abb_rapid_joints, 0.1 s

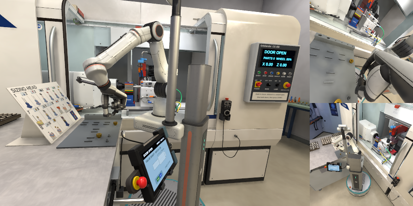R joints -77 15 113 -48 108 128, 211 333 1024, 0 -3 -100, 15 -99 3, 6, tips 24 46 154, 25 83 157, 9 63 92, -14 60 82, -31 58 74. Torso joints 581. Base. Camera -393 911 1273, 49 -85 -20, -86 -51 4
MoveAbsJ [-76.7,15.1,112.6,-47.7,107.7,128.2], vmax, fine, tool0;
g_MoveTo 6.3;
Set_thumb [24.3,45.7,154.4];
Set_index [25.4,83.1,156.9];
Set_middle [9.4,63.4,91.7];
Set_ring [-14.1,60.1,81.6];
Set_little [-30.7,58.5,73.9];
Set_torso [580.7];
Set_base [0.0,0.0,0.0];

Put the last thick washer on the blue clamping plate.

MoveAbsJ [-71.0,7.9,119.4,-51.3,107.5,124.0], vmax, fine, tool0;
g_MoveTo 0.0;
Set_thumb [24.8,49.1,153.3];
Set_index [25.8,79.4,155.4];
Set_middle [9.4,63.0,91.9];
Set_ring [-14.4,59.6,81.7];
Set_little [-30.2,58.4,73.8];
